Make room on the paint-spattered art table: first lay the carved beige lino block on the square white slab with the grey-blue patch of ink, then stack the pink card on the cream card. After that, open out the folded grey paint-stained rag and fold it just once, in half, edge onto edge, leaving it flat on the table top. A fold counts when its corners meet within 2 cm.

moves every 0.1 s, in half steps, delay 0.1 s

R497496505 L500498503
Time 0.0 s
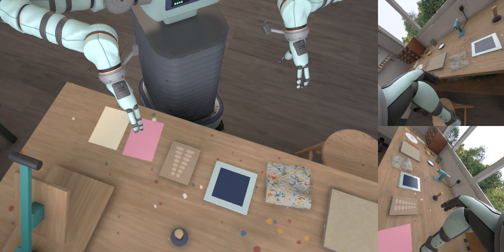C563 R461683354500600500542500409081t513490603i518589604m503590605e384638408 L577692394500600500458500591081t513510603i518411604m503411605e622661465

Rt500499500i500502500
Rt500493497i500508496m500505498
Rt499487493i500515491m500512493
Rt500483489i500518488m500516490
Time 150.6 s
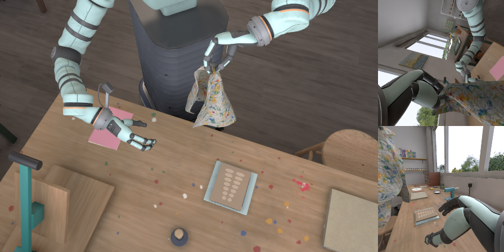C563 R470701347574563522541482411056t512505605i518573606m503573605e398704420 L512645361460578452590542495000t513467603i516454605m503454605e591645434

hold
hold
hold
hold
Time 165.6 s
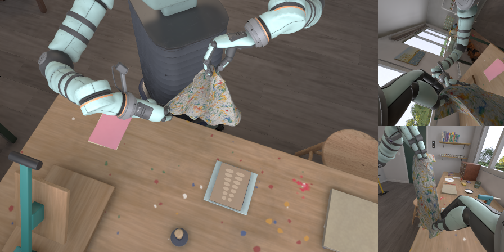C563 R483679354534579551583500444000t512531606i514542605m503542606e404678391 L512650363467584456592539505000t513467603i516453605m503455605e585659432

R482482449477504516500 L500512500508454499500
R485482448477504516500 L500514497509456501500
R486480446477502516500 L500512497509456501500
R486480446477502516500 L500514497510454500500
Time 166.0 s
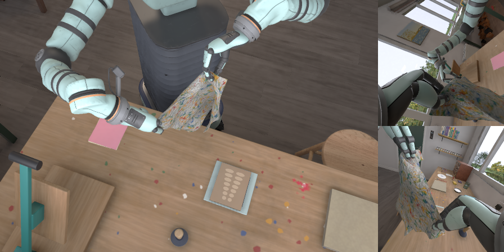C563 R478676341526590536581500441000t511531606i514542605m503542606e406672387 L512653362484587453584537539000t513467603i516452606m503455605e588657433

R489480449475502514500e529486479 L500514497510454500500
R494478449473502515500e534490480 L500514497509454501500
R498478447469500513500 L500514497509454501500
R500478451469498513500 L498514496510454502500
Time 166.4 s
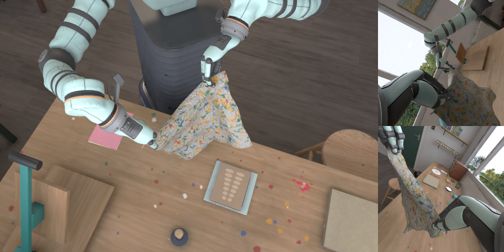C563 R476672328516597518580498440000t514532606i514542605m503542606e412667383 L512657361499590456565534568000t515466603i516450606m503456604e586654431

R499480456470498511500 L499514494509454504500i501516494
R500484466477500508500 L499516494508454506500e463500484
R499488477484500506500 L499518494510454507500
R498494489 L499518494510456507500t498488495
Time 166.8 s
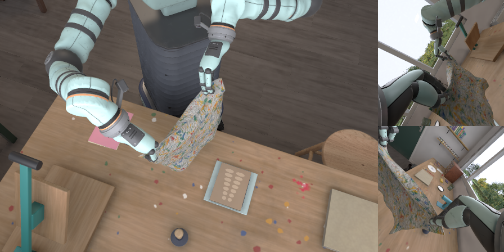C563 R476668318508600499581493442000t523535606i514542605m504538604e417665380 L511662359508593464536531588001t517465603i518448607m503456604e579652428

L499518494510456507500
L498518496509454508500e458488488
L497520493509454508500e455484488
L497518491508456510500
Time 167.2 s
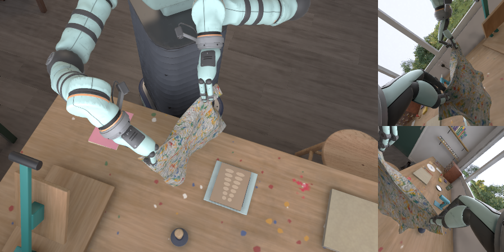C563 R476668316507600495582492443000t523535606i514542605m504536603e417665380 L510666357512596473502527596000t516466604i518450606m503456604e570651425

L496520492506456512500
R502496504 L496520492506456512500
L496518492505460511500
L496512495503470507500
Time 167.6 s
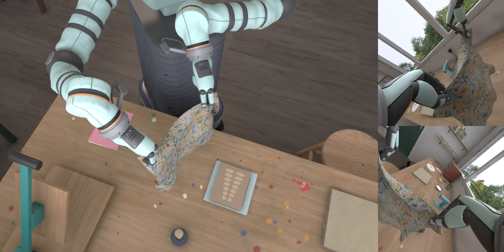C563 R475668316507600495581492443000t523535606i514542605m504536603e417665380 L509671354510598481468521592000t515467604i518453605m503456605e559650423

L498506499502482504500
L499500502500492503500
hold
L502496504
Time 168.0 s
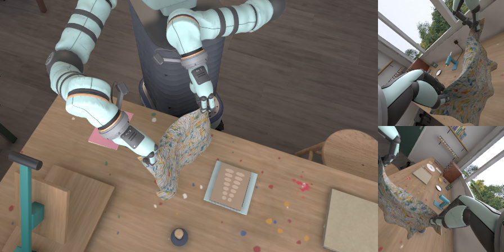C563 R475668316507600495581492443000t523535606i514542605m504536603e417665380 L508674353509598485453518586000t514467604i518454605m503455605e554650422

hold
hold
hold
hold
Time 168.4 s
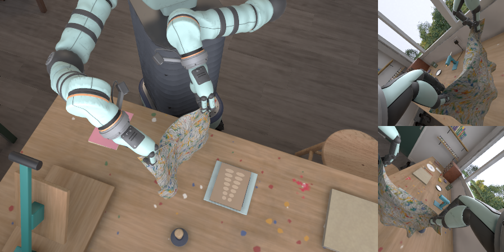C563 R476668316507600495581491443000t523535606i514542605m504536603e417665380 L508674353509598484453518586000t514467604i518454605m503455605e554650422

hold
hold
hold
hold
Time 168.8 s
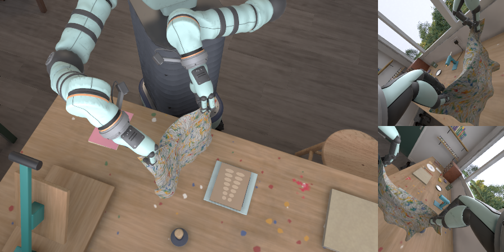C563 R476668316507600495581491443000t523535606i514542605m504536603e417665380 L508674353509598484453518586000t514467604i518454605m503455605e554650422

hold
hold
hold
hold
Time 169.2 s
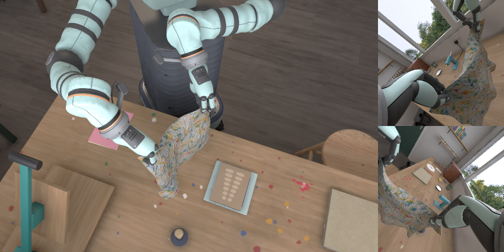C563 R476668316507600495581491443000t523535606i514542605m504536603e417665380 L508674353509598484453518586000t514467604i518454605m503455605e554650422

hold
hold
hold
hold
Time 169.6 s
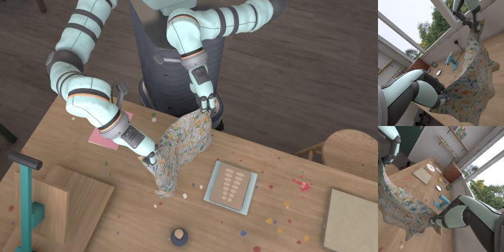C563 R476668316507600495581491443000t523535606i514542605m504536603e417665380 L508674353509598484453518586000t514467604i518454605m503455605e554650422

hold
hold
hold
hold
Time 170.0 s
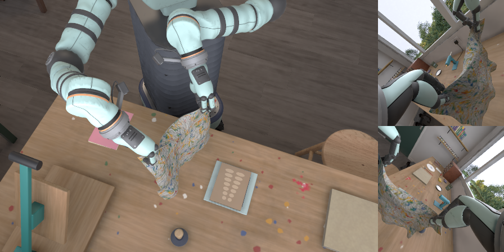C563 R476668316507600495581491443000t523535606i514542605m504536603e417665380 L508674353509598484453518586000t514467604i518454605m503455605e554650422

hold
hold
hold
hold
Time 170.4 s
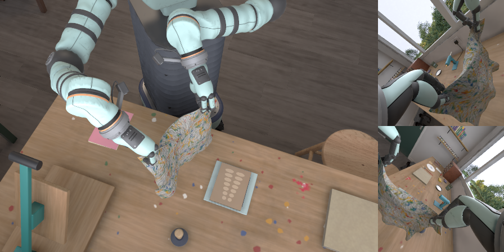C563 R476668316507600495581491443000t523535606i514542605m504536603e417665380 L508674353509598484453518586000t514467604i518454605m503455605e554650422

hold
hold
hold
hold
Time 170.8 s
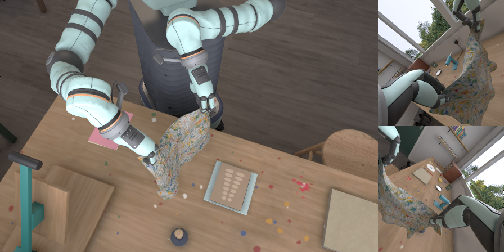C563 R476668316507600495581491443000t523535606i514542605m504536603e417665380 L508674353509598484453518586000t514467604i518454605m503455605e554650422

hold
hold
hold
hold
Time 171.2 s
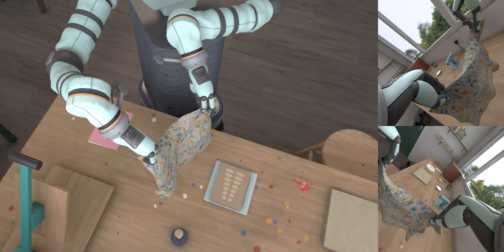C563 R476668316507600495581491443000t523535606i514542605m504536603e417665380 L508674353509598484453518586000t514467604i518454605m503455605e554650422

hold
hold
hold
hold
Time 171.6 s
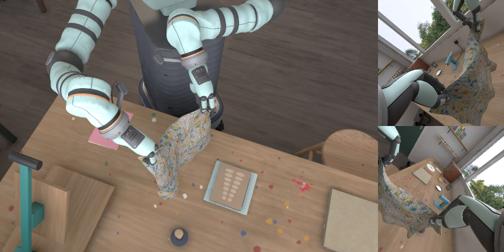C563 R476668316507600495581491443000t523535606i514542605m504536603e417665380 L508674353509598484453518586000t514467604i518454605m503455605e554650422

L502498504
R503502495498500499500 L508502499500498500500
R507508486497500498500 L516508491
R512516472498500496500 L525518481500498500500
